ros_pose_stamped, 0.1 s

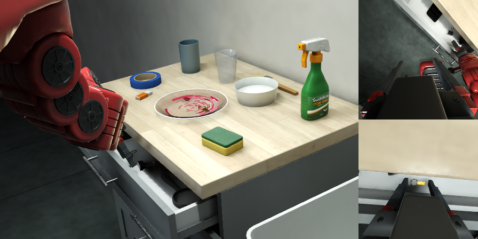R 667 -33 39, 23 -23 -95, -70 -71 0, 55. L 683 203 266, 0 0 -100, 0 -100 0, 80. Camera -449 -575 730, 86 28 -43, 27 -96 -10
right_pose: {position: {x: 0.6672, y: -0.0328, z: 0.0387}, orientation: {x: 0.912, y: -0.376, z: 0.151, w: 0.062}}
right_gripper: {position: 0.0550}
left_pose: {position: {x: 0.6829, y: 0.2032, z: 0.2664}, orientation: {x: 1.000, y: 0.000, z: -0.001, w: 0.001}}
left_gripper: {position: 0.0800}

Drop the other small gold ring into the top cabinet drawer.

right_pose: {position: {x: 0.6654, y: -0.0301, z: 0.0804}, orientation: {x: 0.914, y: -0.376, z: 0.142, w: 0.059}}
left_pose: {position: {x: 0.6828, y: 0.2034, z: 0.2665}, orientation: {x: 1.000, y: 0.000, z: 0.000, w: 0.001}}
